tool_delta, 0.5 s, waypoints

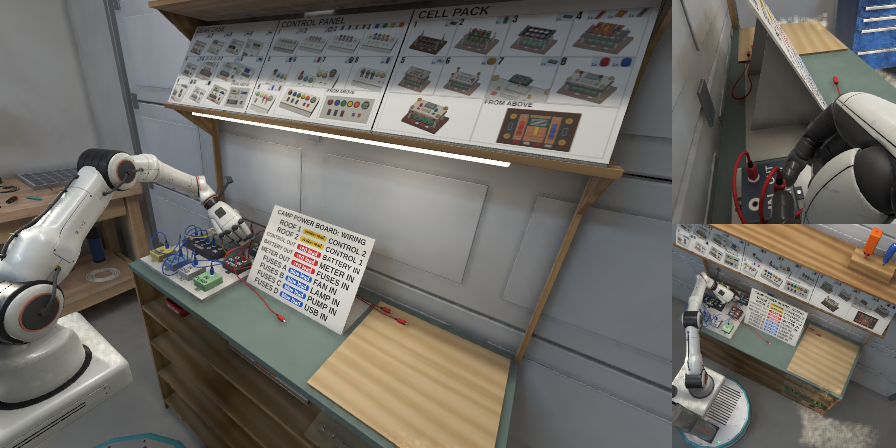R -304 570 1106, 53 80 29, 49 0 -87, 0, tips 24 51 154, 26 79 157, 9 64 89, -15 61 79, -31 59 72. Base. Camera 662, 3 40 91, 100 -6 0

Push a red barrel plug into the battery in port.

R494500509500500499500t502509496i502490495m500500499r500500500l501500500 B500500500
